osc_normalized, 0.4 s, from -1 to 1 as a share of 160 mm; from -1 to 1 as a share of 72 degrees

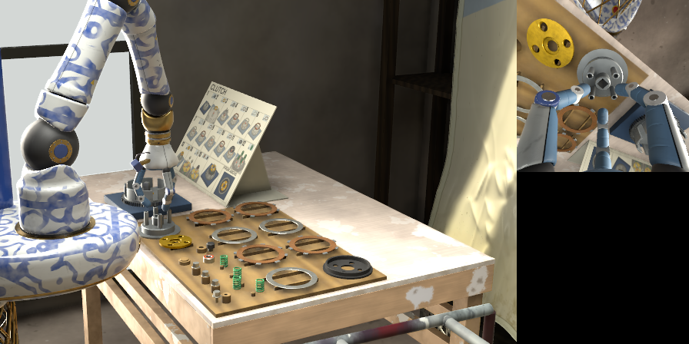R 295 260 83, 0 1 -100, -35 94 1, 43, tips 0 -30 147, 25 14 147, -26 15 147. Base. Camera 144 -1590 708, 20 94 -29, 98 -21 1

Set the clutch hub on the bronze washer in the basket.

[0.001, 0.005, -0.066, -0.006, 0.003, 0.000, 0.39, 0.000, 0.000, 0.000, 0.000, 0.000, 0.000, 0.000, 0.000, 0.000, 0.000, 0.000, 0.000]
